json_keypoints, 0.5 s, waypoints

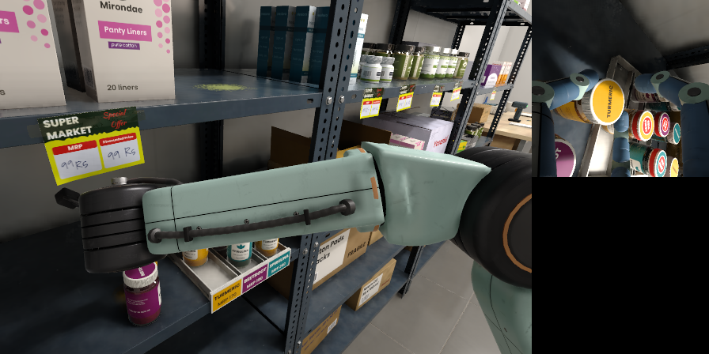R 584 310 991, 82 -23 -52, 1 -91 41, 46, tips 0 -33 147, 21 12 144, -30 18 147. Base. Camera 104 416 1295, 72 -57 -40, -59 -80 8
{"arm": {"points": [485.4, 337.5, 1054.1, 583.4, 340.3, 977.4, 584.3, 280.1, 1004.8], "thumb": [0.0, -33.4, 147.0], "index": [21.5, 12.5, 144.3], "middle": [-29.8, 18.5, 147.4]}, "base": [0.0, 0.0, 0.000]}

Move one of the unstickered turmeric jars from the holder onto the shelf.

{"arm": {"points": [486.5, 336.4, 1037.8, 584.3, 332.8, 963.9, 585.0, 286.5, 984.5], "thumb": [0.0, -25.4, 145.1], "index": [21.2, 12.3, 144.2], "middle": [-22.5, 8.9, 144.8]}, "base": [0.1, 0.0, 0.000]}
